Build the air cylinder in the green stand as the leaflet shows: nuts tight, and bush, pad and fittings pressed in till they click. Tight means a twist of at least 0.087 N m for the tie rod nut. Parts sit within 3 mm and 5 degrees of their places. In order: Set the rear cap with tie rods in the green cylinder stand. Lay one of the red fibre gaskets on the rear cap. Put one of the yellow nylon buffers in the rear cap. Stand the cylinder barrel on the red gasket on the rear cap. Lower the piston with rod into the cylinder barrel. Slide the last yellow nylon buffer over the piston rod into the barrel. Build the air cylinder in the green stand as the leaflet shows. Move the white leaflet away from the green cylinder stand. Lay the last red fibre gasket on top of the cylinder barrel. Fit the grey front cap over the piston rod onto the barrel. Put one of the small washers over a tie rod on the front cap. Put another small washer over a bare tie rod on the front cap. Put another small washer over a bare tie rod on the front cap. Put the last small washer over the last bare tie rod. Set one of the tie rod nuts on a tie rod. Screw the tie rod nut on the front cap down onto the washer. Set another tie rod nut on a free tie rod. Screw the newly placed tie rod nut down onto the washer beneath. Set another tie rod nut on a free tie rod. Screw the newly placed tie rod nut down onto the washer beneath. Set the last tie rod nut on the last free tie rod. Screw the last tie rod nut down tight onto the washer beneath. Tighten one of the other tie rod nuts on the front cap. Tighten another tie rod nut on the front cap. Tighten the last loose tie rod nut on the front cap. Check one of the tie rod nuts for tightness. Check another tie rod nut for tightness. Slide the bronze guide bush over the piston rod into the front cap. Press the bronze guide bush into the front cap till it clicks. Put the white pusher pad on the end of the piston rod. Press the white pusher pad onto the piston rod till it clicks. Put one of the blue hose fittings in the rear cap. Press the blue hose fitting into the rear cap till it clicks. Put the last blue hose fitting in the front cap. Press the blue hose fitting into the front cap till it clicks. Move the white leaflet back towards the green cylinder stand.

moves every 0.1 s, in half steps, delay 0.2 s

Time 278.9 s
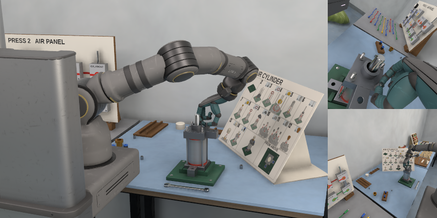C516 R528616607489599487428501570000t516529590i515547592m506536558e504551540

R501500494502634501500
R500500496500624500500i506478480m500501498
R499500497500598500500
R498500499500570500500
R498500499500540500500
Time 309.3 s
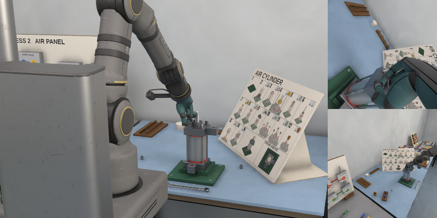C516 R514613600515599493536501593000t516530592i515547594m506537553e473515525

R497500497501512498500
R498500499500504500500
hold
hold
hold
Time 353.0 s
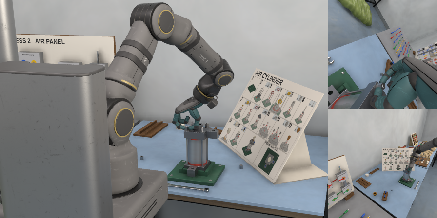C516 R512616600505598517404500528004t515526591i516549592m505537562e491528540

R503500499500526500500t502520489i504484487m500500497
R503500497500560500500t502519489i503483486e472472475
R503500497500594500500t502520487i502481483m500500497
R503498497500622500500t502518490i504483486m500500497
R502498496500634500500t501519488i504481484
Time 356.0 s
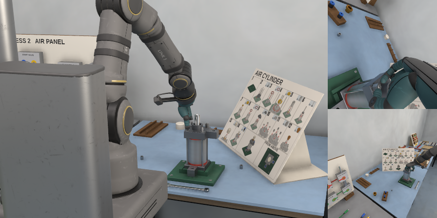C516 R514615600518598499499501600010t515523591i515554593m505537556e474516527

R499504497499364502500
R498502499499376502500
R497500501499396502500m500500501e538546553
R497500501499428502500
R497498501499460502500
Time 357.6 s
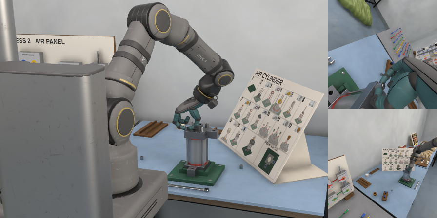C516 R513616600504599516404500528003t515527591i515549592m505537562e489528542

R503500499500518500500t503524485i505480482m500500497
R503500499500544500500t503525483i505479481
R502498496500578500500t502524485i505478482m500500497
R502498496500610500500i506478481m500500497
R502500496500630500500t501521486i505479483
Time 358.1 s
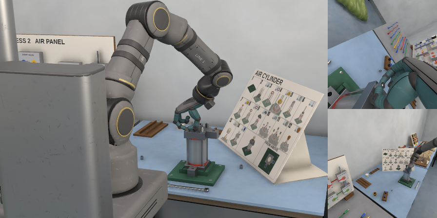C516 R513617600507599516409500541001t516529590i515547592m506537560e488527541

R503498499500638500500t502523483i506477479m500500497
R504496502498640499500t502524482i506476478
R503494503500626500500m500500498
R503492503500598500500m500500498
R501492503500572500500m500500498e457494499
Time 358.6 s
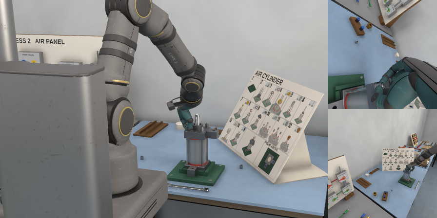C516 R513616599517598505471500596000t516529590i515547592m506537556e478517529

R501494503500558500500
R499496502500554500500
R498500499500552500500
R499504497500544500500
R498502499501530498500
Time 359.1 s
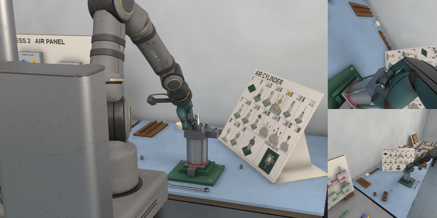C516 R514616599516599494534501594000t516529591i515547593m506537553e468516529

hold
hold
hold
Rt503524483i506477479m500501499
R500500500499498502500t501512493i503487491
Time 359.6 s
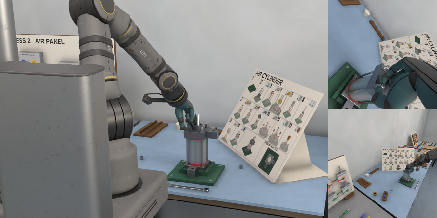C516 R514616599516598492549500587000t516529591i516547593m506537553e456519534

R500502500499494502500t500499500i500499500m500499500
R500504500499484502500i500501500m500499501
R500504500499472502500t500498500i500502500
R500502500499464502500t500498500i500503500
R501498503500470500500t500497500i500504501
Rt499495500i499508501m500500504
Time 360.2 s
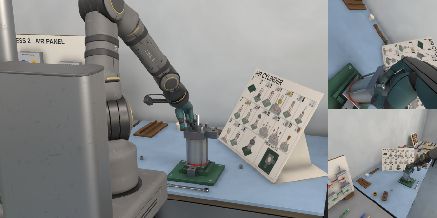C516 R513617599515599493539500592002t516527591i515548592m506537553e462517532

Rt499498500i499508500m500500505
R500500500500498500500i499503499m500500505
Rm500500505
Rt500501500i500498500
Rm500500503
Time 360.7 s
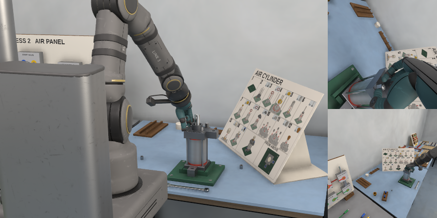C516 R513616599517598495529500596009t515524591i514555592m506536559e470516528

Ri500499500
hold
hold
R504500500
hold
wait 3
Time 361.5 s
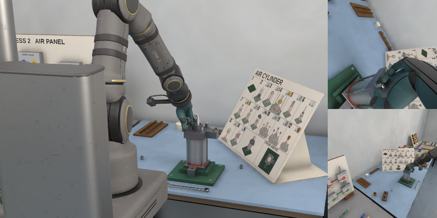C516 R514616599517598495529500596008t515525591i515554592m506536562e471516528

R500484500
R500468500e463496495
R499450502
R499440502
R502430501
R503426499
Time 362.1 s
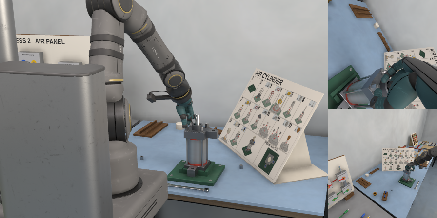C516 R514613599516599495529500596008t515525591i515554592m506536562e466515527

R503430499
R503442499
R503464499
hold
hold
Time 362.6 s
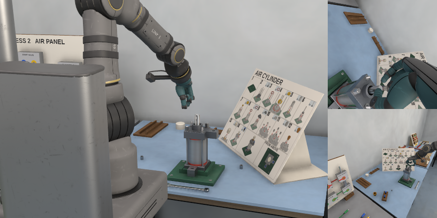C516 R513598599516599495529500596008t515525591i515554592m506536562e463513518

hold
hold
R502498501
R507496503498500499500
R513488506497498497500
R522482509494496493500
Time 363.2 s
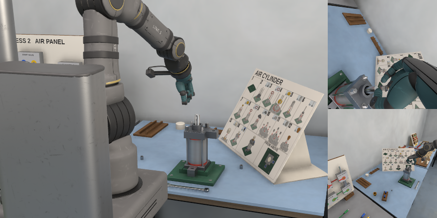C516 R514595599516599495529500596008t515525591i515554592m506536562e464513517

R532474512493492491500
R541470516492490488500
R547468518488488486500
R550470521486484487500
R551476522483482488500
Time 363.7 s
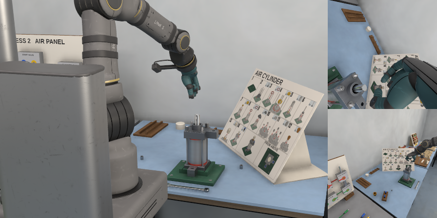C516 R520591601523597492525503597008t515525591i515554592m506536562e462513520

R555484524482476492500
R556496526482474497500
R558506527482470501500
R559518525486468507500
R560526522489464510500
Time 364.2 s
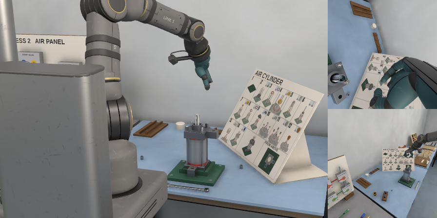C516 R531587606531594483509514599008t515525591i515554592m506536562e464517532

R562530518496464515500e580538541
R562530513502464516500e588538527
R562526507507466518500e590536513
R560522502513468516500e587538505
R556516496517472516500e580536497
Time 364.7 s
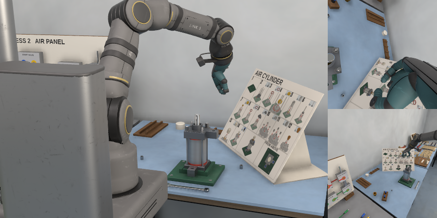C516 R544592611527595486482520596008t515525591i515554592m506536562e478525544

R551510493519476512500e571532491
R545504491519480511500e560526487
R536500492517484507500e549520486
R527500492513490506500
R517498496507494503500
